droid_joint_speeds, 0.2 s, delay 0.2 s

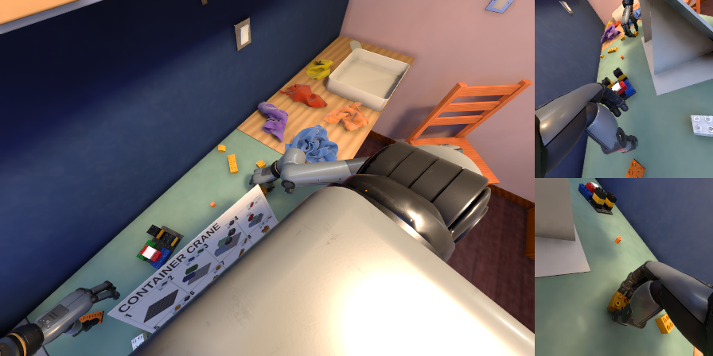R joints -14 61 -34 114 47 -27 -10, 390 -273 24, 1 0 -100, 74 67 1, 29, tips 16 21 124, 25 66 126, 6 66 125, -13 40 66. L joints -12 82 -26 119 97 -35 -55, 373 323 94, 0 0 -100, -44 90 0, 50, tips 17 -13 124, 27 -80 125, 6 -80 124, -13 -40 66. Torso joints 779. Base. Camera 101 -44 737, 38 -34 -86, -66 -75 0

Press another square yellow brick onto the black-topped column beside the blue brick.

[-0.05, 0.07, 0.06, 0.10, 0.00, -0.03, 0.05, 0.87, 0.001, 0.022, -0.002, -0.005, -0.013, -0.003, 0.000, -0.013, 0.000, 0.000, -0.005, -0.010, 0.00, 0.00, 0.00, 0.00, 0.00, 0.00, 0.00, 0.48, 0.000, 0.000, 0.000, 0.000, 0.000, 0.000, 0.000, 0.000, 0.000, 0.000, 0.000, 0.000, 0.000, 0.000, 0.000, 0.00]
